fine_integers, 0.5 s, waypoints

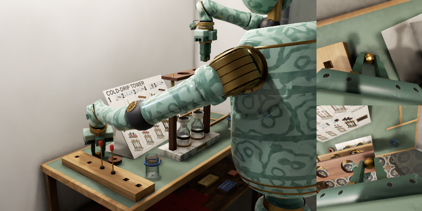R 469 -249 373, 0 0 -100, -1 -100 0, 27. L 686 199 19, 30 -17 -94, -50 -87 -1, 27. Base. Camera -297 960 564, 63 -73 -27, -76 -65 -2
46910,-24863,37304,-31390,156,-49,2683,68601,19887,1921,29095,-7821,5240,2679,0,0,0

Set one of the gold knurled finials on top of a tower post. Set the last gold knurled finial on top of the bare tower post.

45449,-24714,36810,-31394,173,-52,1687,68591,19875,1934,29094,-7819,5261,0,8,7,-2
